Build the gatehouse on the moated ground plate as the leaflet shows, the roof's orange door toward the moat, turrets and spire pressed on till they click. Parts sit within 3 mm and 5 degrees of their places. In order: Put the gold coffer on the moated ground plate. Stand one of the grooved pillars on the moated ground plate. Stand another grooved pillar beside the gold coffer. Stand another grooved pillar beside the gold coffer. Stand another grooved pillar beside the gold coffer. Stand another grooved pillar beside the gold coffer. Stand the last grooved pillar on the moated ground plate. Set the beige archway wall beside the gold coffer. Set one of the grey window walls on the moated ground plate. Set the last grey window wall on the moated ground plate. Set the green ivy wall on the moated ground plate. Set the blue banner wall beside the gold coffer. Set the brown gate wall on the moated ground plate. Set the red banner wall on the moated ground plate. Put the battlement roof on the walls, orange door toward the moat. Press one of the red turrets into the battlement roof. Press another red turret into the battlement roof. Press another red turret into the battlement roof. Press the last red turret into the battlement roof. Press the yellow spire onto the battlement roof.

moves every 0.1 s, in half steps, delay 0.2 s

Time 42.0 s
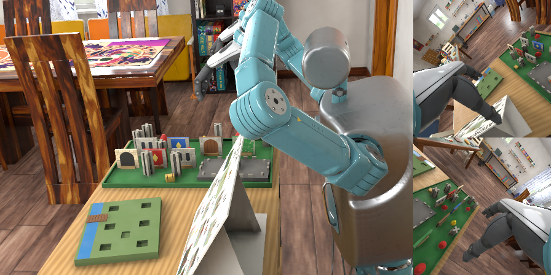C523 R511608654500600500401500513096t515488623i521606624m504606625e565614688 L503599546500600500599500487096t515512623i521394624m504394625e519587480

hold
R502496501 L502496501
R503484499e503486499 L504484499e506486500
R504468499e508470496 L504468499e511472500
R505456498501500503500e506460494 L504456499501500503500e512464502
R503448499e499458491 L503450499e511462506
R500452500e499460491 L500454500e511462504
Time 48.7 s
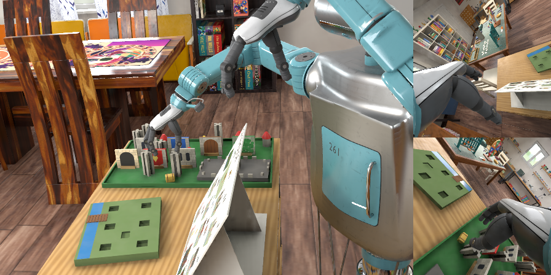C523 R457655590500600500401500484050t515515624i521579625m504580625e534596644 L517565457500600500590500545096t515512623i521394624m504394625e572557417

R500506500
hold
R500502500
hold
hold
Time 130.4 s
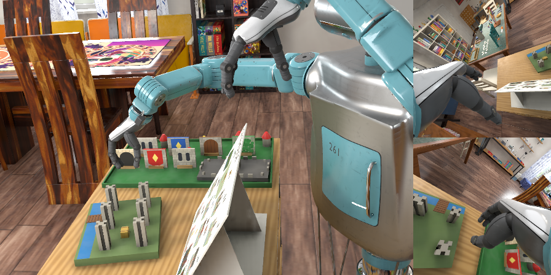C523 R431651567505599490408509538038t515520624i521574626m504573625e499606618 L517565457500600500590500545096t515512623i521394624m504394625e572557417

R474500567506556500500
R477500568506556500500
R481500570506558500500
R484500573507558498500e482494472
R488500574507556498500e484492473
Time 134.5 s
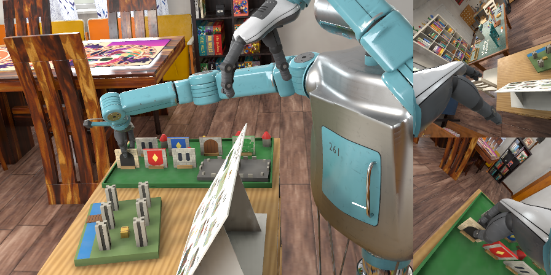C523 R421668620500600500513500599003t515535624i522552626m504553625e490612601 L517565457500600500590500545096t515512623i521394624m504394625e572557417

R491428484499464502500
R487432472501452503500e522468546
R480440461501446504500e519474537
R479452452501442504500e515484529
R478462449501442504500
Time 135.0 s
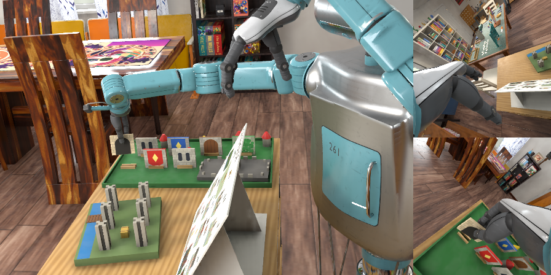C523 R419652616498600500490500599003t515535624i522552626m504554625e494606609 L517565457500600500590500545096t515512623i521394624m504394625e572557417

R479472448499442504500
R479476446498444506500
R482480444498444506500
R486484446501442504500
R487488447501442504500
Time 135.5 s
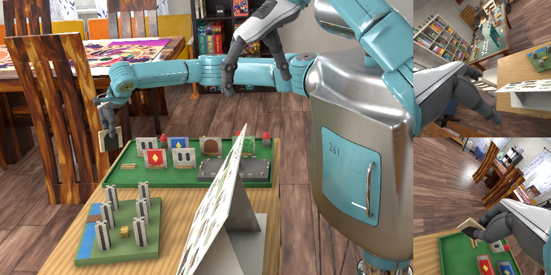C523 R413643602494600498440498580003t515535624i522552626m504554625e497603615 L517565457500600500590500545096t515512623i521394624m504394625e572557417

R488490445498444506500
R492492446498444506500
R494494447501442504500
R496496445501442504500e504494506
R498496446499444504500
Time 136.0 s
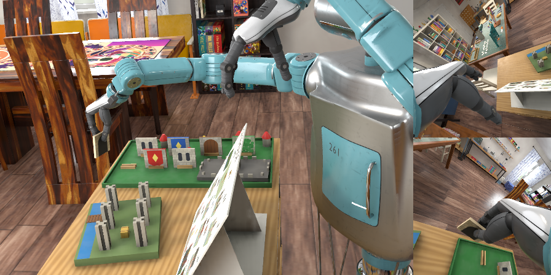C523 R410639587492600495408495538003t515535624i522552626m504554625e499603618 L517565457500600500590500545096t515512623i521394624m504394625e572557417

R502496448498444506500
R505500446498442506500
R507500445499442504500
R509500446501442504500
R513500447501442504500
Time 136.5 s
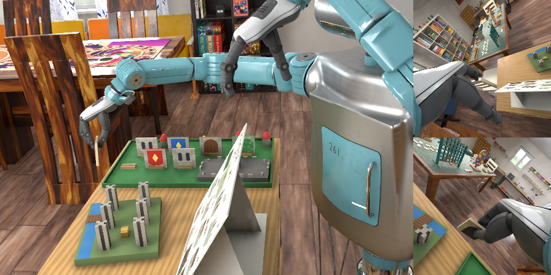C523 R410639572492599490402490485003t515535624i522552626m504554625e500603619 L517565457500600500590500545096t515512623i521394624m504394625e572557417

R515500446501444504500
R518500445501444504500
R522500446501442504500
R524500445501442504500
R529500444501442504500
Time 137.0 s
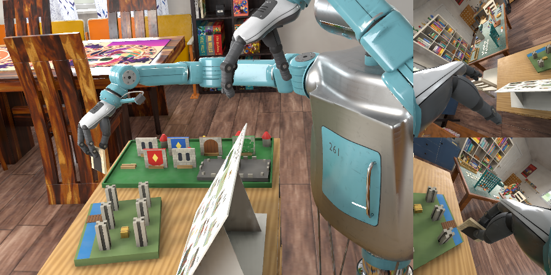C523 R414639558494599487423487438003t515535624i522552626m504554625e496605614 L517565457500600500590500545096t515512623i521394624m504394625e572557417

R531500443501442504500
R536500443499442504500e479500458
R540500442499442504500
R543500441501444504500
R546504444501452504500
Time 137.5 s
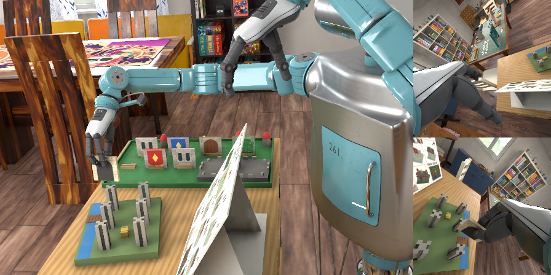C523 R422639542498599484467484407003t515535624i522552626m504554625e491607604 L517565457500600500590500545096t515512623i521394624m504394625e572557417

R543508452501464503500
R531520469501480503500
R514530484500494500500
R504524495t503512496m501496498
R501512498
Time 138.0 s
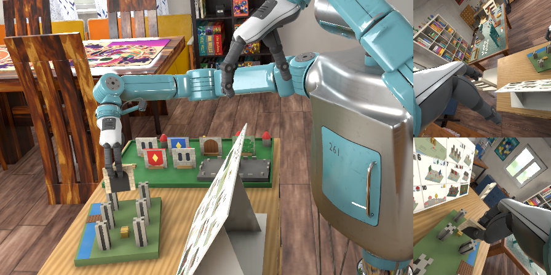C523 R433641529500599484505484401003t515535624i522552626m504554625e488609596 L517565456500600500590500545096t515512623i521394624m504394625e572557417

R500506500
R500504500
R500504500
hold
hold
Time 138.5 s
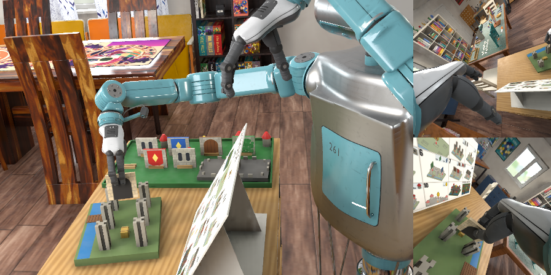C523 R434645528501599484505484401002t516535624i522552626m505554625e489611596 L517565457500600500590500545096t515512623i521394624m504394625e572557417

R500500500
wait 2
R499502502498502499500
R497506501496506501500
R497508501496508501500
R497508501
R499506504
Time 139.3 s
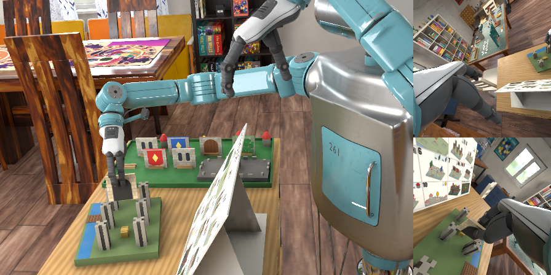C523 R434646528500598483503483402002t516535624i522552626m505554625e489612597 L517565457500600500590500545096t515512623i521394624m504394625e572557417

R501506504
R499506502504500501500
R500504494513500500500
R500504487519500500500
R501504485521500501500
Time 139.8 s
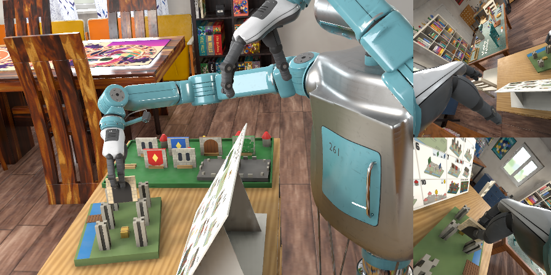C523 R433648529500598483501483402003t516535624i522552626m505554625e490612598 L517565457500600500590500545096t515512623i521394624m504394625e572557417

R500506487519500500500
R501502492513502500500
hold
R500500500
hold
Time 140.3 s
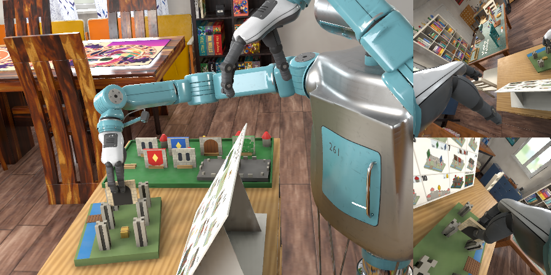C523 R433649527499600499500499400002t516535624i522552626m505554625e487610592 L517565457500600500590500545096t515512623i521394624m504394625e572557417

hold
R500516500e501500503
R500536500
R499552502
R500560500
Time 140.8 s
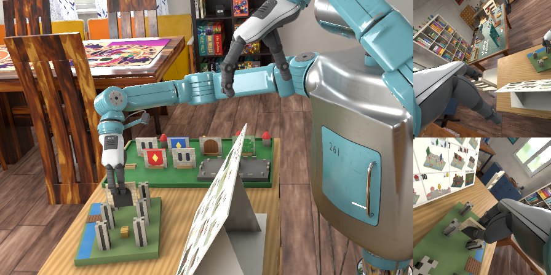C523 R433651527499600499500499400002t516535624i522552626m505554625e487610593 L517565457500600500590500545096t515512623i521394624m504394625e572557417

R500552500
R500538500
R500520500
hold
hold
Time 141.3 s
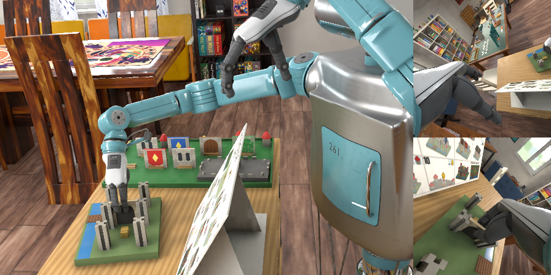C523 R433664527499600499500499400002t516535624i522552626m505554625e488615592 L517565457500600500590500545096t515512623i521394624m504394625e572557417

Rt502510497i499492498m500497499
R500498500500498500500t501504499i499497499m500499500
R500496500t500499500i500500499m500501500
R500494500t500499500i500504501
R500480500t500499500i501504500m500502500
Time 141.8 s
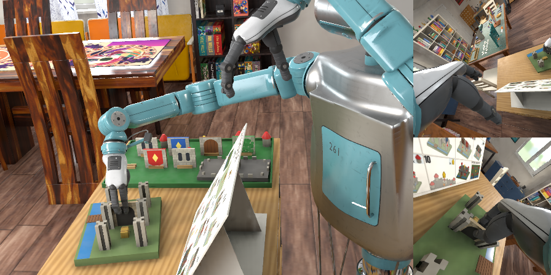C523 R433664527499600499501499400004t516534624i521552626m505554625e488616592 L517565457500600500590500545096t515512623i521394624m504394625e572557417

R497464503500504500500i501507501m500503500
R481450523500516500500t500496499i501508500m500506500
R465446545500528500500t500490499i501517498m500512500
R452462561500542500500t500491500i499510497m500511500
R447482570500554500500t500495501i499510499e511482540
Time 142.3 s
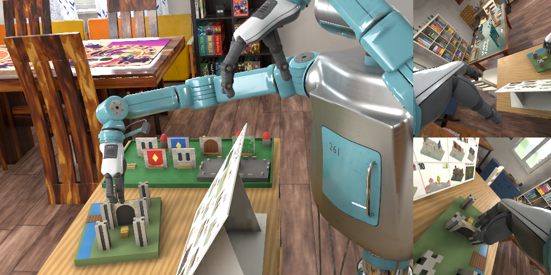C523 R430655530499600499493499400012t515531624i522557627m505559625e488613593 L517565456500600500590500545096t515512623i521394624m504394625e572557417

R451494571498558499500t500500501e514484543
R457498572500558500500
R462500569500558500500t500501500
R465500566500556500500
R470500566500556500500
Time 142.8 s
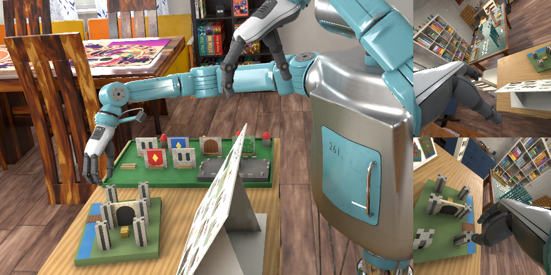C523 R418651548499600499446499416029t515525625i521569625m505568625e491608603 L517565457500600500590500545096t515512623i521394624m504394625e572557417

R474500565500558500500
R476500566499558502500
R481500565500558500500
R485500565500558500500
R489500564500558500500
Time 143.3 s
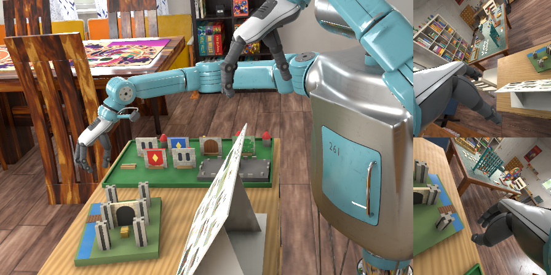C523 R410652566499600499410498456029t515525625i521569625m505568625e495607611 L517565457500600500590500545096t515512623i521394624m504394625e572557417

R493500566500558500500
R496500564500558500500
R500500566500558500500
R504500565500558500500e504490508
R507500564500556500500
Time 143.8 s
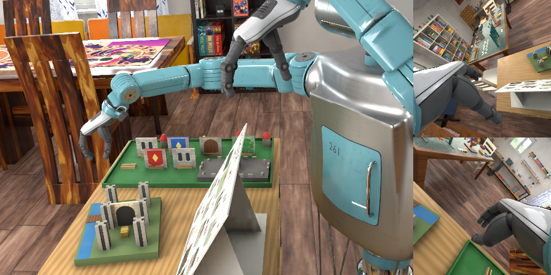C523 R408651584499600500400499508029t515525625i521569625m505568625e498606615 L517565457500600500590500545096t515512623i521394624m504394625e572557417

R511500564500556500500
R515502565501558498500
R519500566501558498500
R523500566500558500500
R527500567500558500500
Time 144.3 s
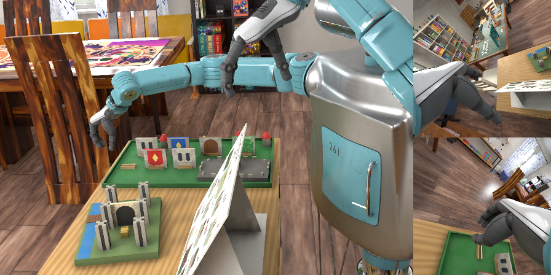C523 R410652602499600500419499558029t515525625i521569625m505568625e498604617 L517565457500600500590500545096t515512623i521394624m504394625e572557417

R529500566501558498500
R534500565501556498500
R538500565501556498500
R544500567501558498500
R549502569500556500500
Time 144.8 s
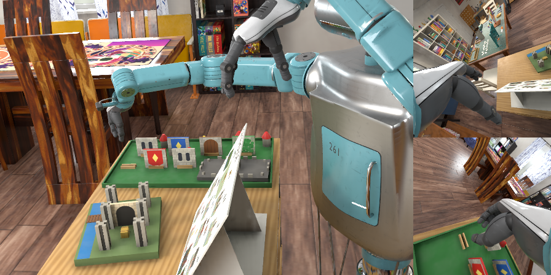C523 R418651620500600500460500592029t515525625i521569625m505568625e499604618 L517565457500600500590500545096t515512623i521394624m504394625e572557417

R553504570500554500500
R551510563501546498500e515494518
R545516551501536498500
R529526532500520500500
R514530516
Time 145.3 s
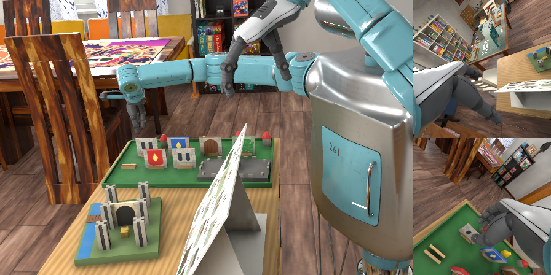C523 R431653638500600500508500600029t515525625i521569625m505568625e502604622 L517565457500600500590500545096t515512623i521394624m504394625e572557417

R502522505
R500510500
R501506498
R500504500
R500504500
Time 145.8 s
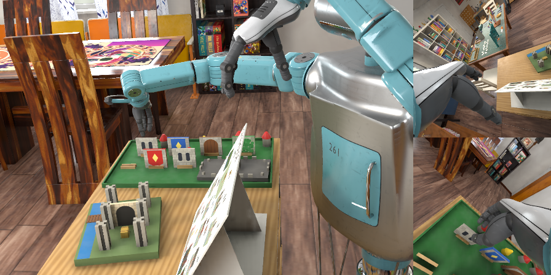C523 R434658641500600500513500599029t515525625i521569625m505568625e504605624 L517565457500600500590500545096t515512623i521394624m504394625e572557417

hold
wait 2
R498502499
hold
R500500500
hold
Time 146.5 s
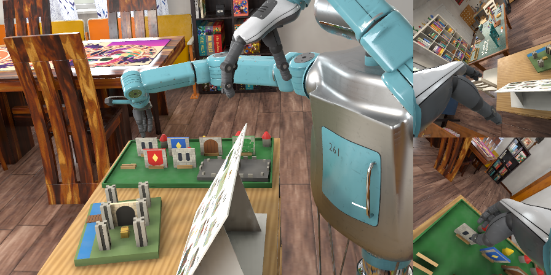C523 R434659641500600500513500599029t515525625i521569625m505568625e504605624 L517565457500600500590500545096t515512623i521394624m504394625e572557417

R500502500t500503500i500498500m500498500
R503520499t500506500i500496500m500496500
R503536497i500495500m500496500
R503542497t500505500i500495500m500495500
R501536498t500504500i500495500m500495500
R502522501t500505500i500495500m500495500
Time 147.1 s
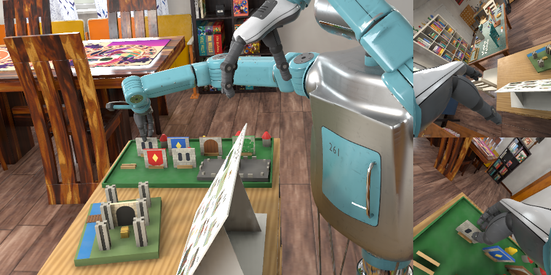C523 R435664640500600500513500599020t515530625i521565625m505565625e504607624 L517565457500600500590500545096t515512623i521394624m504394625e572557417

Rt500505500i500495500m499495500
Rt500505500i500495500m499495500
Rt500505500i500495500m500495500
Rt499505500i500495500m500495500
Rt500502500i500497500m500499500
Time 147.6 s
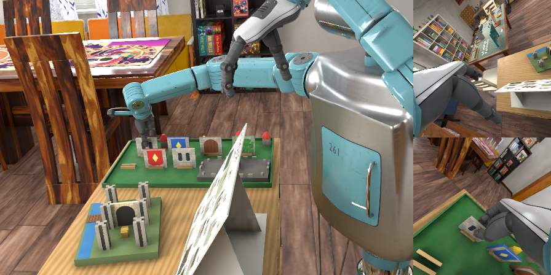C523 R435668640500600500513500599006t516537625i521558626m504557625e504608623 L517565457500600500590500545096t515512623i521394624m504394625e572557417

Rt500506498i499497499m500499499
Rt501511496i499495497m500497498
Rt501514495i499493497m501496498
Rt501512495
Rt501513496i500491497m501494498
